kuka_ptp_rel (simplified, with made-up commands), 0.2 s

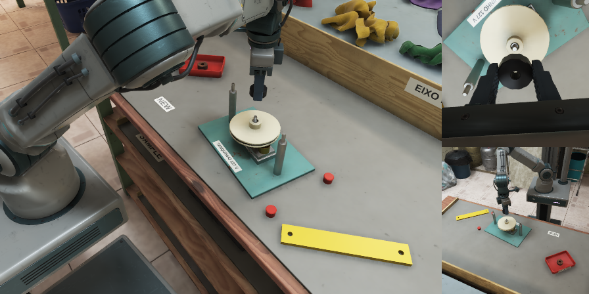R joints 69 50 79 97 -51 76 -110, 538 -175 204, 1 1 -100, 77 64 1, 39. Torso joints 494. Base. Camera 15 -579 661, 50 51 -70, 71 -70 0

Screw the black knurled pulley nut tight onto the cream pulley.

PTP_REL {A1 -0.45, A2 1.08, A3 -1.73, A4 1.58, A5 -1.44, A6 -2.36, A7 0.92}
GRIP(29.3)
